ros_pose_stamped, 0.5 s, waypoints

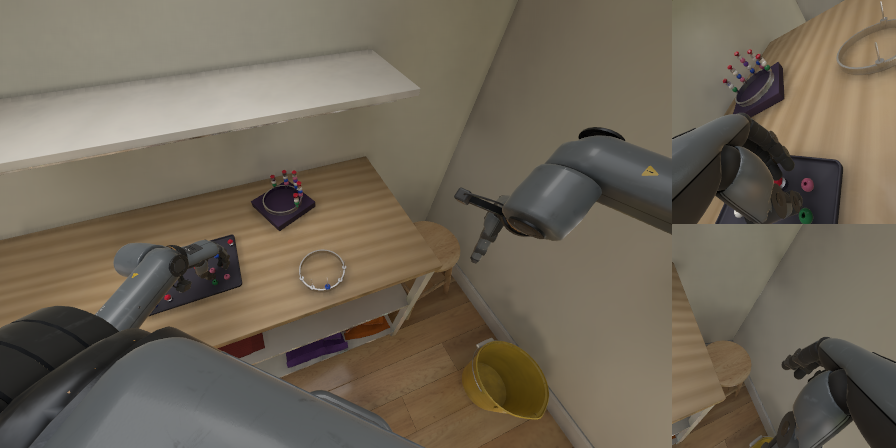R 520 -144 1073, 0 0 -100, 96 -28 0, 96, tips 17 -13 122, 29 106 123, 6 107 125, -18 107 121. L 332 473 844, 0 1 -100, -100 9 0, 23, tips 17 -27 123, 25 -67 125, 6 -66 125, -13 -40 67. Camera 121 28 1500, 58 23 -78, 36 -93 0
right_pose: {position: {x: 0.5200, y: -0.1440, z: 1.0734}, orientation: {x: -0.799, y: -0.601, z: 0.000, w: 0.001}}
right_gripper: {position: 0.0960}
right_thumb: {thumb_x: 0.0169, thumb_y: -0.0127, thumb_z: 0.1219}
right_index: {index_x: 0.0291, index_y: 0.1060, index_z: 0.1235}
right_middle: {middle_x: 0.0056, middle_y: 0.1070, middle_z: 0.1246}
right_ring: {ring_x: -0.0180, ring_y: 0.1068, ring_z: 0.1211}
left_pose: {position: {x: 0.3323, y: 0.4725, z: 0.8438}, orientation: {x: -0.673, y: 0.740, z: 0.002, w: 0.002}}
left_gripper: {position: 0.0231}
left_thumb: {thumb_x: 0.0168, thumb_y: -0.0270, thumb_z: 0.1235}
left_index: {index_x: 0.0253, index_y: -0.0668, index_z: 0.1250}
left_middle: {middle_x: 0.0056, middle_y: -0.0664, middle_z: 0.1246}
left_ring: {ring_x: -0.0131, ring_y: -0.0403, ring_z: 0.0668}

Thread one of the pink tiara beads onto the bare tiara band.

right_pose: {position: {x: 0.5200, y: -0.1442, z: 1.0735}, orientation: {x: -0.799, y: -0.601, z: 0.000, w: 0.001}}
left_pose: {position: {x: 0.3406, y: 0.4654, z: 0.7985}, orientation: {x: -0.704, y: 0.710, z: 0.003, w: 0.001}}
left_thumb: {thumb_x: 0.0169, thumb_y: -0.0276, thumb_z: 0.1236}
left_index: {index_x: 0.0251, index_y: -0.0664, index_z: 0.1249}
left_middle: {middle_x: 0.0056, middle_y: -0.0659, middle_z: 0.1246}
left_ring: {ring_x: -0.0132, ring_y: -0.0403, ring_z: 0.0669}
